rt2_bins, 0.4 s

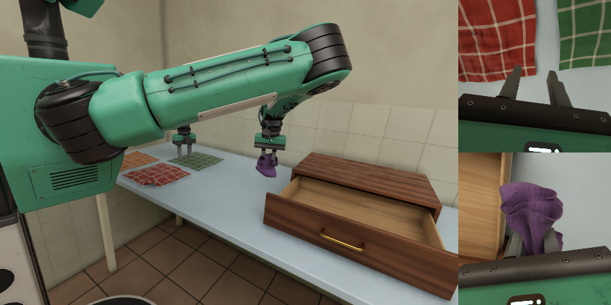R 634 -201 171, 0 1 -100, -60 80 1, 22. L 552 271 91, 0 0 -100, 99 -11 0, 41. Base. Camera 9 -666 462, 64 70 -31, 75 -66 4

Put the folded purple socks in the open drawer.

0 157 47 124 130 128 69 204 128 128 128 128 128 128 160 128 128 128
